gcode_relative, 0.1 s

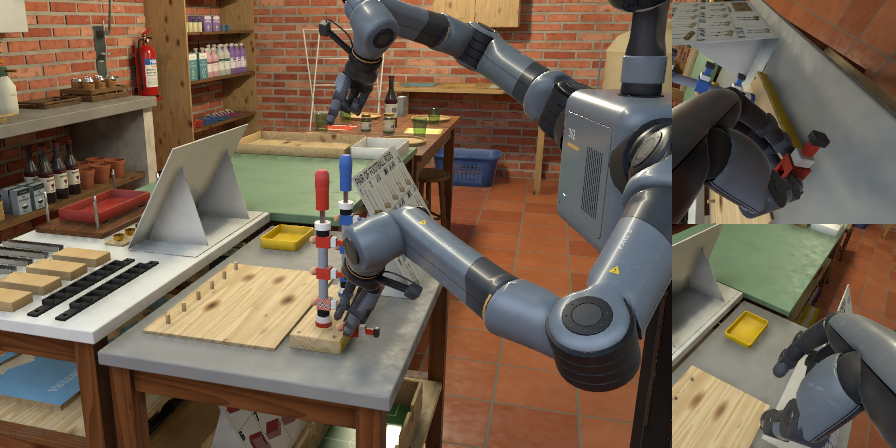R 547 -294 396, 43 4 -90, -18 -98 -12, 19, tips 17 22 124, 26 71 125, 6 44 75, -13 40 67. L 511 39 86, 36 -10 -93, 28 96 1, 14, tips 17 -31 123, 25 -61 125, 6 -62 125, -13 -56 121. Base. Camera 520 1105 586, 2 -96 -29, -100 -2 0

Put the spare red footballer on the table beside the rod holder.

T1 G91 G1 X0.0 Y0.0 Z0.0 A0.0 B0.0 C0.0 S19.6
T2 G91 G1 X-5.6 Y-3.4 Z-14.8 A0.0 B-0.2 C0.0 S0.1
